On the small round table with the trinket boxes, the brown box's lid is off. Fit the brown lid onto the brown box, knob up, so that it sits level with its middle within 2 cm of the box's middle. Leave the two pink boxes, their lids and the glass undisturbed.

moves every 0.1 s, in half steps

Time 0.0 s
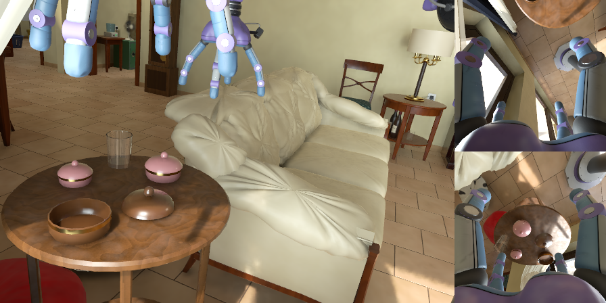C521 R502546495500600500485500401196t500390679i609500679m500609679r391500679 L475513353500600500515500599195t500610679i610500679m500390679r390500679

Rt500501500i499500500m500499500r501500500
R490504495494498502500t500512500i488500500m500488500r512500500
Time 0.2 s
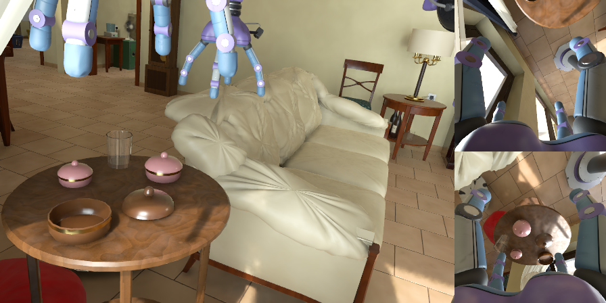C521 R502546495500600500485500401196t500392679i608500679m500608679r392500679 L475513353500600500515500599195t500610679i610500679m500390679r390500679

R475508487487492504500
R462514481477488508500t500510499i489500499m500489499r511500499
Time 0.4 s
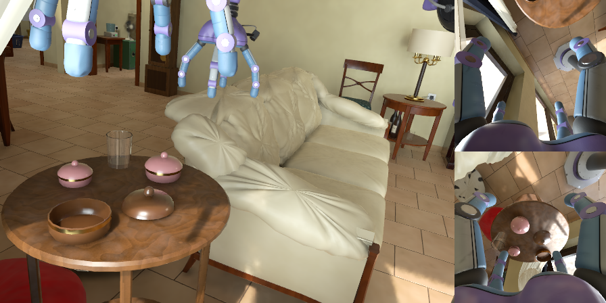C521 R498547493498600494488494401177t500402679i598500679m500598679r402500679 L475513353500600500515500599195t500610679i610500679m500390679r390500679

R451518474472486509500t500506499i490500499m500490499r510500499
R444522472469486515500t500505500i489500500m500489500r511500500
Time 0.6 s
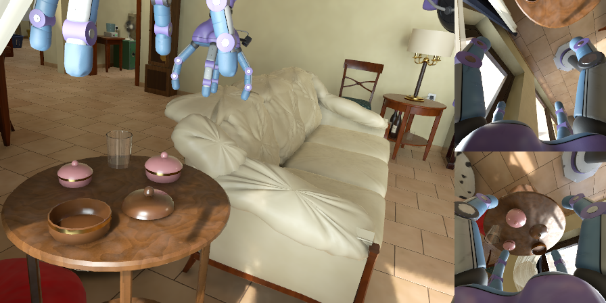C521 R493549490496598483494483402167t500406679i592500679m500592679r408500679 L475513353500600500515500599195t500610679i610500679m500390679r390500679

R441524469468488517500t500505500i488500500m500488500r512500500
R441524467469492521500t500507500i487500500m500487500r513500500
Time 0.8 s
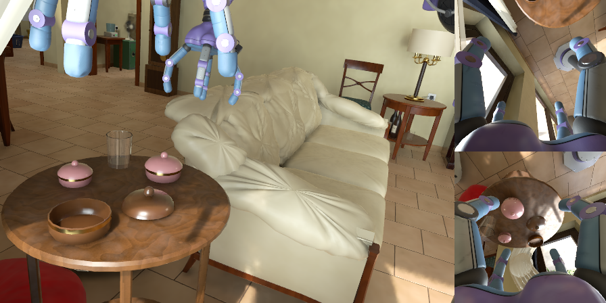C521 R487551486491595471499471404156t500409679i584500679m500584679r416500679 L475513353500600500515500599195t500610679i610500679m500390679r390500679

R441526467470494525500t500508500i488500500m500488500r512500500
R444526466472496528500t500509500i488500500m500488500r512500500
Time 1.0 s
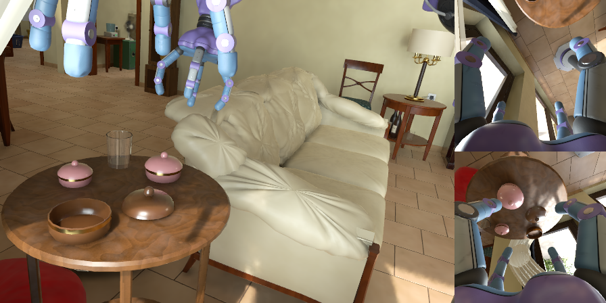C521 R481554482484591461504462408143t500415679i577500679m500577679r423500679 L475513353500600500515500599195t500610679i610500679m500390679r390500679

R447528467474500530500t500509500i488500500m500488500r512500500
R451526468477504533500t500509500i488500500m500488500r512500500
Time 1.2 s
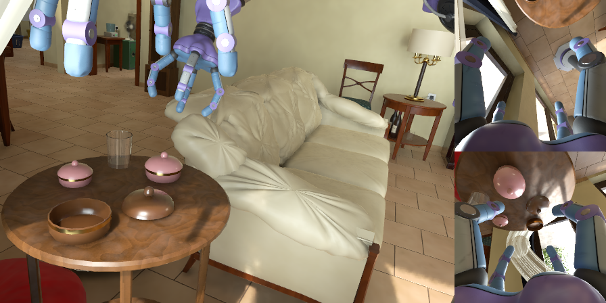C521 R475557478475585454509454411129t500420679i569500679m500569679r431500679 L475513353500600500515500599195t500610679i610500679m500390679r390500679

R460524467482508535500t500510500i489500500m500489500r511500500
R469522470487512536500t500510500i495500500m500495500r505500500
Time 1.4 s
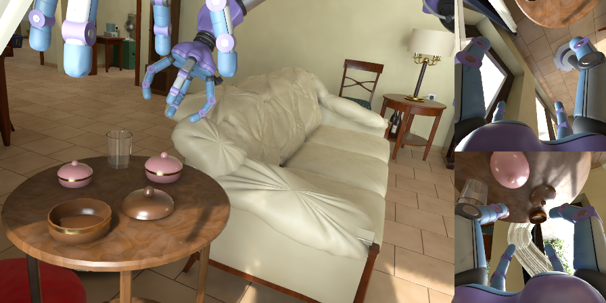C521 R470559474463578450512451414117t500427679i563500679m500563679r437500679 L475513353500600500515500599195t500610679i610500679m500390679r390500679

R476518472491516537500t500511500i496500500m500496500r504500500
R487516475496520533500t500512500
